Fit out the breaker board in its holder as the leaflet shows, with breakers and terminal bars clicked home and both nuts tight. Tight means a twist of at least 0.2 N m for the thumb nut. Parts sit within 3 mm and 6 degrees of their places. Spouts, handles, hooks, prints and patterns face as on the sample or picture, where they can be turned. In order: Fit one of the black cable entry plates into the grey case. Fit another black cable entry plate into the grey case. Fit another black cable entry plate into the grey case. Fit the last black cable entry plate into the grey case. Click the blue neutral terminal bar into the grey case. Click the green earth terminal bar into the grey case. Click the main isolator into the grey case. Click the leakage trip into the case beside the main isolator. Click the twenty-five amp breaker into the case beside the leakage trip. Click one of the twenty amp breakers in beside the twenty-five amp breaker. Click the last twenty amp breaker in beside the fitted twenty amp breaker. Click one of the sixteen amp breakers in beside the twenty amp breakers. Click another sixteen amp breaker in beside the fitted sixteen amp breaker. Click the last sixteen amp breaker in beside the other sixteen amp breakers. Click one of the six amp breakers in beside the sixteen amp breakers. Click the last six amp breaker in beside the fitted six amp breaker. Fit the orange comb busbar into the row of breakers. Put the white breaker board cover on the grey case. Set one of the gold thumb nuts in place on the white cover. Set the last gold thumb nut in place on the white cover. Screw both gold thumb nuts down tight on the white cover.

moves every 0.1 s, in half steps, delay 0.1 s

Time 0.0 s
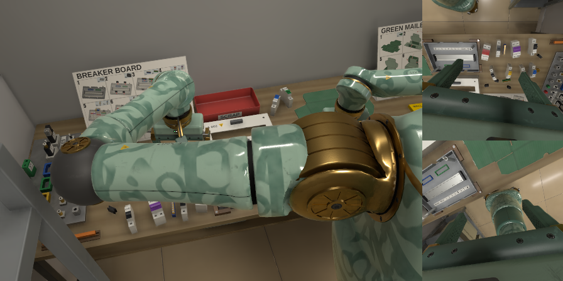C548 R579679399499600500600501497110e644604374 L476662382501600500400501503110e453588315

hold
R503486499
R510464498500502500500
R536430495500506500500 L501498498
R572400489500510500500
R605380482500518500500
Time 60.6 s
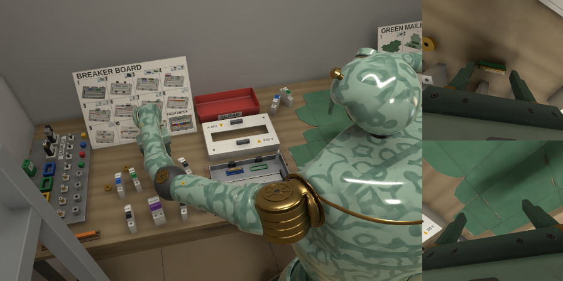C548 R611705458500600499598500479110e684654452 L442736439501600500592499538070e466677370

L500508500
hold
hold
hold
L500498500500502500474
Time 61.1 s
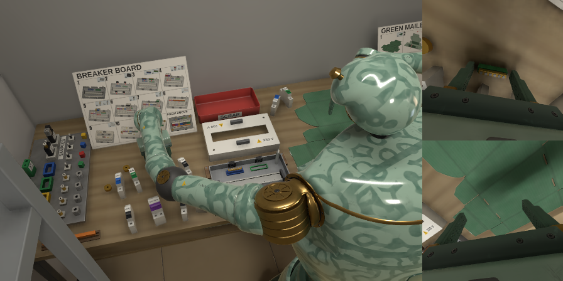C548 R611705458500600499598500479110e684654452 L442738439501600500592499538070e467678371

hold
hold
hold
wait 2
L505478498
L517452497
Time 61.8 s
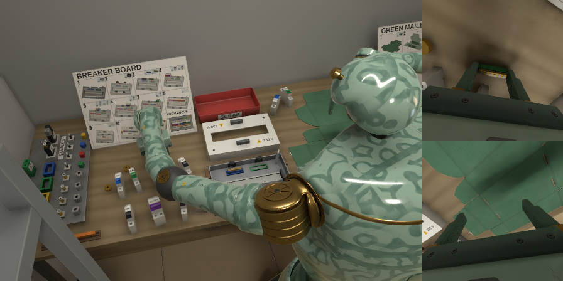C548 R611705458500600499598500479110e684654452 L442738439501600500593499538055e467678371

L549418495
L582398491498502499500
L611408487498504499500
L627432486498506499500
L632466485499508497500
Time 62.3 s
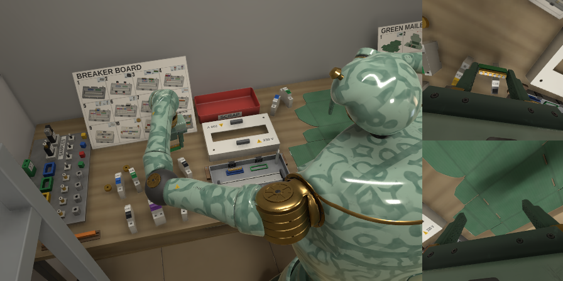C548 R611705458500600499598500479110e684654452 L460717437500600501593500536056e462672365

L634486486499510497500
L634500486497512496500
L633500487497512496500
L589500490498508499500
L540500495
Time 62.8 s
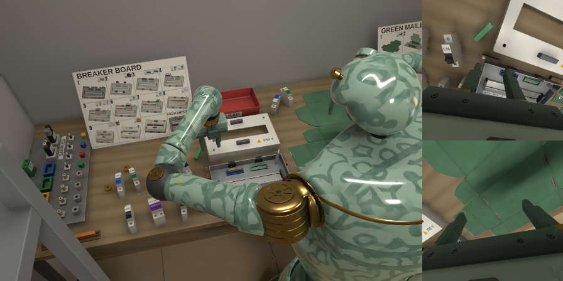C548 R611705458500600499598500479110e684654452 L494714433500600500596500527044e462671367

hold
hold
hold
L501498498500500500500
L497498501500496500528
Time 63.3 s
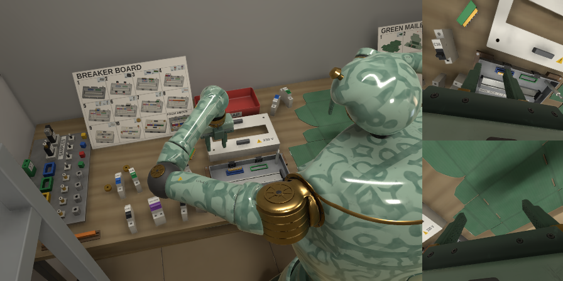C548 R611705458500600499598500479110e684654452 L496714433500600500596500526044e463671369

L488500507500486500500
L475500515500470500500
L451498527500444500500
L432502538502426501500
L421516544502418501500
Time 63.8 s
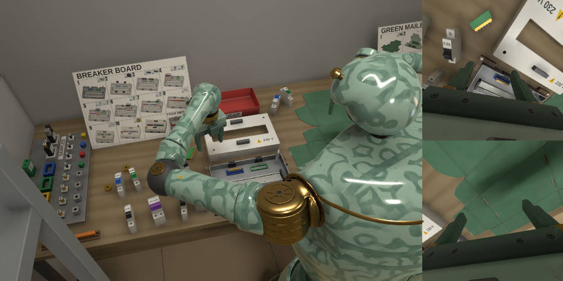C548 R611705458500600499598500479110e684654452 L488714437501600499584500554072e463669369

L418534544502418501500
L430558539502426501500
L448576528502438501500
L471568515502462501500
L488544505502484501500
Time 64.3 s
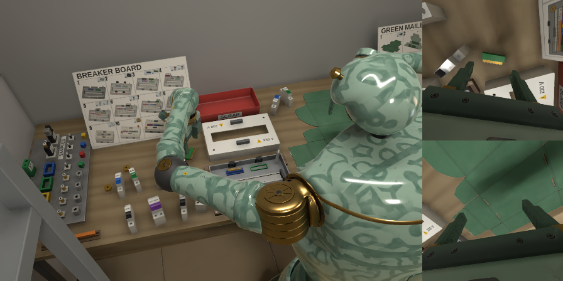C548 R611705458500600499598500479110e684654452 L471728447501600500535500594072e467672374

L499520502
L500506500
hold
hold
L501506498
L501516498
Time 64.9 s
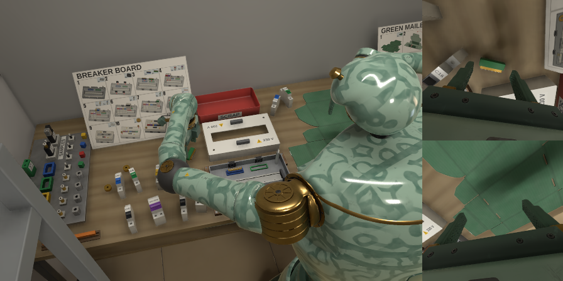C548 R611705458500600499598500479110e684654452 L470732448501600500532499595072e468674375

L501524498
L498530499500502500500
L498528499
L501522498
hold
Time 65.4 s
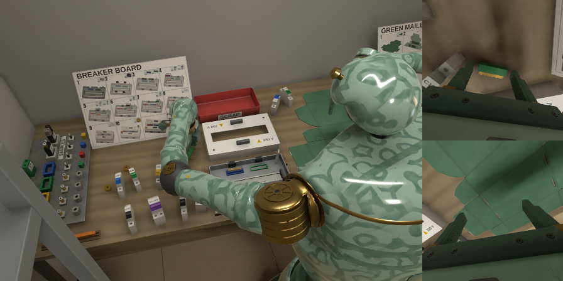C548 R611705458500600499598500479110e684654452 L470738447501600500533499595072e469678375

L500502500
hold
hold
L501498498500500500472
hold
hold
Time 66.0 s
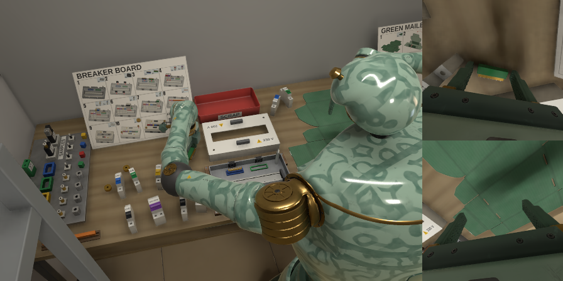C548 R611705458500600499598500479110e684654452 L470739447501600500533499595055e470678375

L500500500
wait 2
R496476498499506502460 L505480498500498500500
R486452497498516504460 L514458498498494495500
R459444493493542510460 L545426495495482482500
R430454488485572517460 L580402490493468468500
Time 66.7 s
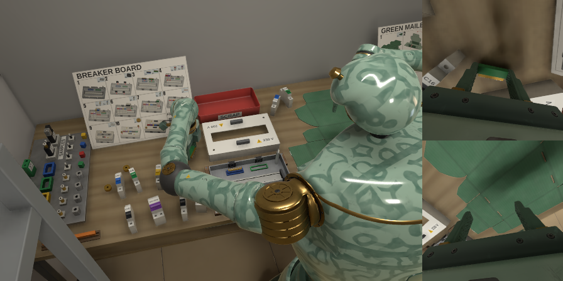C548 R610700458498600499596501474070e683653453 L471735447502600500531499595055e469677375

R404472486478590518460 L610388489493456454500
R388488483472598517488 L630386488495448446500
R380498481465600516500 L637406489500444442500
R379498483462600515500 L638434492505444440500
R379498483459598511500 L634464494511446441500
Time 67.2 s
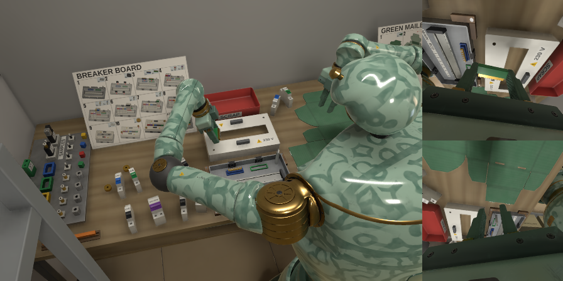C548 R585694455479597486549499413028e667660462 L499709445539592505491498600055e464669371

R381498484454594508500 L623482498515448447500
R380498481448592506500 L595490497514460458500
R382496482445590504500 L563492498511474472500
R385496484441588502500 L531496500507486486500
R392498485438584499500e417570475
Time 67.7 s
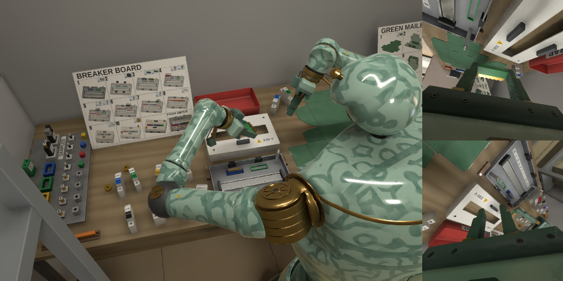C548 R554693450456586473470458414028e644675465 L526704444565568534453501588055e463681360

R417498488447566499500
R444498492461546499500
R473498496478524500500 L503498499
R492500498493510501500
hold
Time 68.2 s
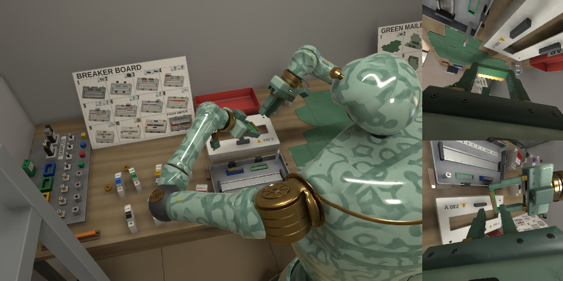C548 R535692448442574466436433463028e630687460 L528704444565566536451501587055e463682359

hold
R494508495
R487518491
R481524489499500502500
R479526488
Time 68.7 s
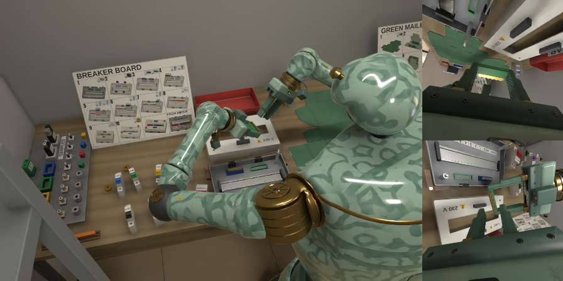C548 R533694447441574467436433464028e629689459 L528704444565567536451501587055e463682359

R480526486
R480526486
R480524486499502502500
R483522489
R490514493
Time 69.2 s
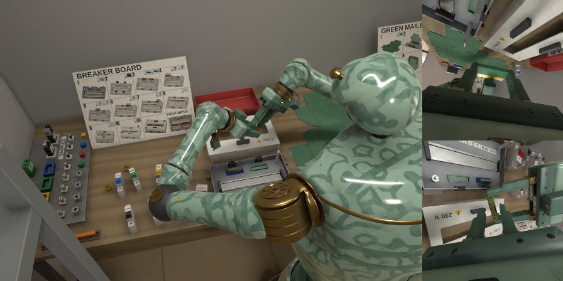C548 R528701444440573466436432465028e626693456 L528704444565567536451501587055e463682359

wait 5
R501498498
hold
hold
hold
R501498498500500500472
hold
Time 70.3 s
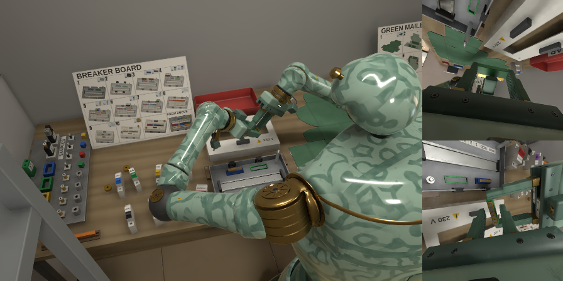C548 R527703443440573467436431465028e625694455 L528704444565566536451501587055e463682359

hold
hold
hold
hold
L501500498500500500517
hold
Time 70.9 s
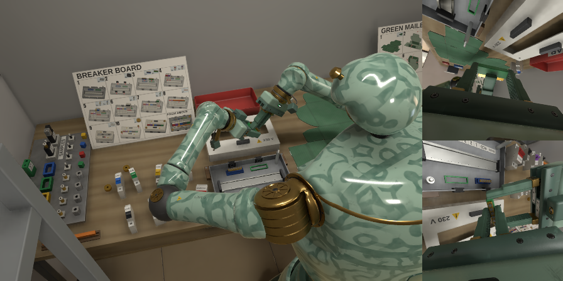C548 R527703443440573467436431465011e625694455 L528704444565566536451501587056e463682359

hold
hold
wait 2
L493490496
L483482489
R500498500 L471468481
